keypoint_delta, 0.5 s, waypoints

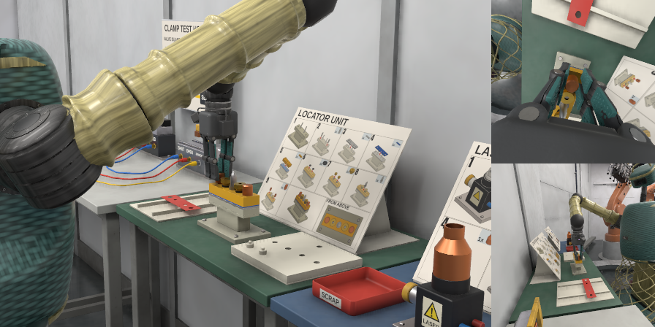R -65 386 1691, 0 100 0, 85 0 53, 23. Camera 520, 0 21 98, 100 0 0

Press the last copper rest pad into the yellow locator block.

R500508500508500505492500495
